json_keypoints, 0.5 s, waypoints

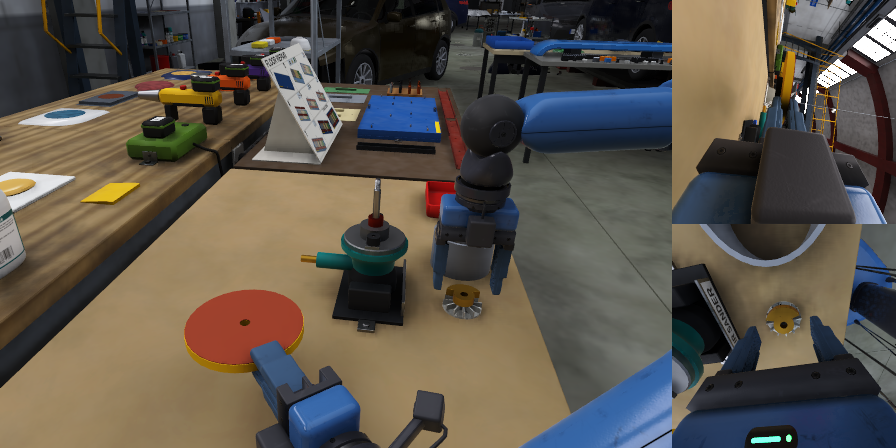R 375 -71 49, 0 1 -100, -97 -26 0, 70. L 523 230 95, 80 -59 0, 0 0 100, 10. Base. Camera 336 523 416, 34 -83 -44, -92 -39 1
{"right": {"points": [375.4, -72.1, 168.8, 418.8, -59.9, 48.9, 331.8, -83.1, 48.8]}, "left": {"points": [426.3, 301.4, 94.8, 522.9, 230.2, 110.3, 522.9, 230.1, 80.0]}, "base": [0.0, 0.0, 0.000]}

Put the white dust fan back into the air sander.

{"right": {"points": [376.1, -73.3, 135.5, 400.3, -66.1, 15.5, 351.9, -79.0, 15.4]}, "left": {"points": [426.7, 301.8, 94.9, 522.9, 230.1, 105.4, 522.9, 230.0, 85.4]}, "base": [-0.4, 0.3, 0.000]}
